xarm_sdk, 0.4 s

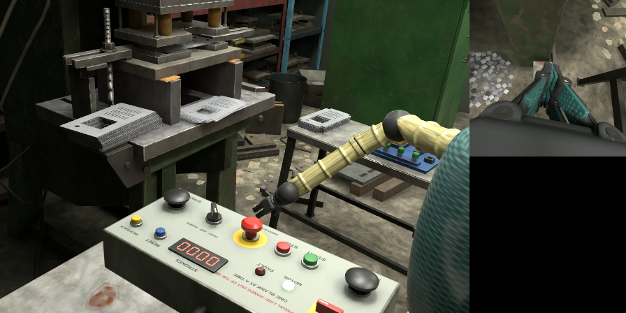R 886 -461 306, 65 -19 -73, -28 -96 0, 0. Base. Camera 71 1078 1371, 48 -77 -42, -83 -55 6
arm.set_servo_cartesian([886.2, -461.0, 305.8, -179.8, -42.7, -16.7])
arm.set_gripper_position(0)
base.move(0.0, 0.0, 0.0)

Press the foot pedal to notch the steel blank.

arm.set_servo_cartesian([932.5, -479.9, 217.2, -179.8, -43.0, -16.6])
base.move(0.1, 0.0, 0.0)
